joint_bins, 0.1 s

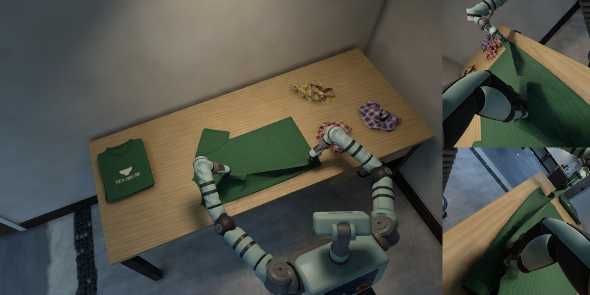R joints 69 55 -34 77 135 -104 -26, 587 -220 874, -1 0 -100, 1 100 0, 0, tips 12 29 105, 18 41 105, 7 42 106. L joints 85 43 -19 43 135 -134 -24, 649 251 946, -1 -1 -100, 1 100 -1, 0, tips 12 -30 106, 18 -43 106, 2 -43 106. Torso joints 152. Base. Camera -22 394 2394, 50 -11 -86, -36 -93 -9

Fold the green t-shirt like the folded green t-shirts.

128 128 128 128 128 128 128 1 128 128 128 128 128 128 128 128 128 129 128 128 126 127 128 127 0 128 128 128 128 128 128 128 128 128 128 128 128 128
